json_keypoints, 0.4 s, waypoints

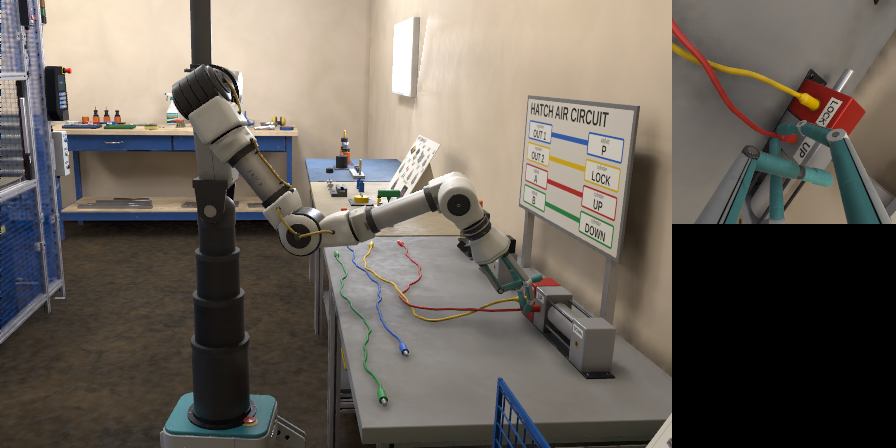R 760 -336 58, 58 8 -81, 80 10 59, 40, tips 0 53 154, 9 -10 197, -8 -10 197. Base. Camera 403 -1666 545, -5 97 -23, 100 5 1
{"arm": {"points": [690.6, -345.3, 155.4, 736.3, -339.0, 40.6, 784.4, -333.0, 75.8], "thumb": [0.0, 53.1, 153.8], "index": [9.4, -9.7, 197.1], "middle": [-7.9, -9.6, 197.0]}, "base": [0.0, 0.0, 0.000]}

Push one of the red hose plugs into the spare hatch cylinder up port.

{"arm": {"points": [674.6, -346.4, 150.9, 721.6, -339.9, 36.5, 770.2, -333.9, 73.2], "thumb": [0.0, 52.8, 154.6], "index": [-5.5, 12.7, 195.7], "middle": [2.7, 15.9, 196.6]}, "base": [0.3, 0.0, 0.001]}
